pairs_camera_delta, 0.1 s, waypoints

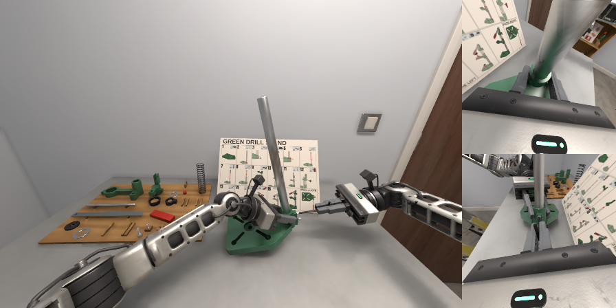R 272 166 470, -96 24 14, -1 -54 84, 4. L 175 191 485, 89 28 35, 28 26 -92, 38. Base. Head -5 21. Camera 447, 0 -93 -36

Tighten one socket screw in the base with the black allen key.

R: position x=-2 y=-1 z=+2 rotation rx=-35.7 ry=+9.0 rz=+5.5 grip=-4 | L: position x=+0 y=-1 z=+0 rotation rx=+0.4 ry=+0.1 rz=-0.4 grip=-37 | base forward=+0 left=+0 turn_left=+0.0 | head pan=+0.8 tilt=+0.0
